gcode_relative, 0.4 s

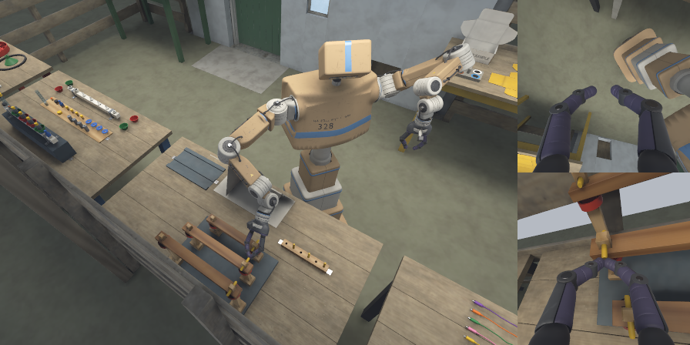R 516 -557 1054, 65 -52 -55, -74 -60 -30, 0, tips 0 -6 146, 0 7 147. L 308 261 1204, 2 4 -100, -53 -85 -5, 20, tips 0 19 146, 0 -18 147. Base. Camera 986 -619 2200, -60 15 -79, 29 96 -4

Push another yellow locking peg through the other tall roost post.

T1 G91 G1 X1.4 Y-2.5 Z0.7
T1 M100 (thumb) 0.0 -1.4 -0.5
T2 G91 G1 X0.0 Y-0.3 Z0.1 A0.0 B0.0 C0.0 S20.9
